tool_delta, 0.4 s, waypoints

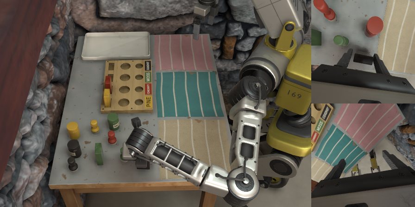R 185 807 1137, 0 100 0, 55 0 84, 110. L -43 962 634, 1 94 34, 100 0 -4, 61. Base. Camera 1004, 0 74 68, 100 0 0

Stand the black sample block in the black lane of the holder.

L500500500500500500469 B500500500
